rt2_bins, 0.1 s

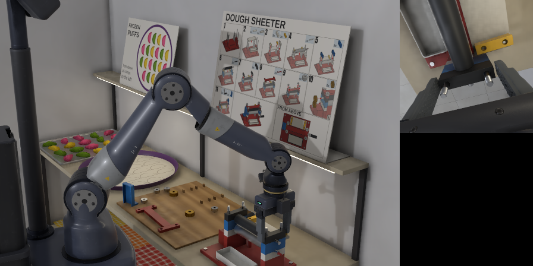R 532 -191 934, 0 -1 -100, 98 18 0, 83. Base. Camera -227 -1352 1669, 40 87 -31, 91 -42 0

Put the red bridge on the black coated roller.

0 126 131 133 128 128 128 63 128 128 128
